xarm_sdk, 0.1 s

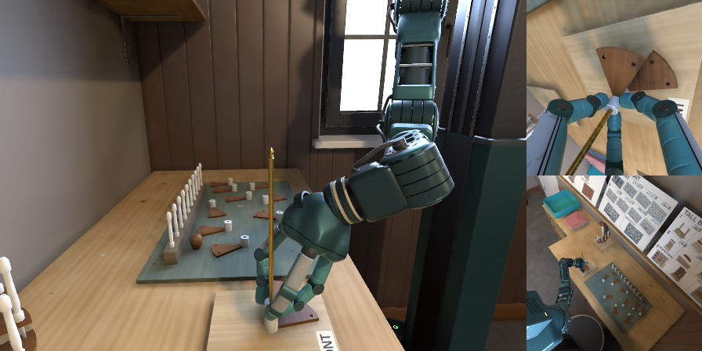R 449 436 56, 49 16 -86, -68 68 -26, 16, tips 0 -17 153, 14 8 152, -13 8 153. Base. Camera 473 779 337, -3 -96 -28, -100 3 -1
arm.set_servo_cartesian([449.0, 436.1, 56.4, -163.2, 26.5, -127.4])
arm.set_gripper_position(91)
arm.move_thumb(0.0, -17.2, 152.8)
arm.move_index(13.8, 8.0, 152.3)
arm.move_middle(-13.4, 7.7, 152.6)
base.move(0.0, 0.0, 0.0)

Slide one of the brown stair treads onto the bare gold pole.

arm.set_servo_cartesian([449.6, 436.2, 55.6, -163.1, 26.5, -127.4])
arm.set_gripper_position(106)
arm.move_thumb(0.0, -18.7, 152.7)
arm.move_index(14.7, 8.4, 152.3)
arm.move_middle(-14.0, 8.0, 152.3)
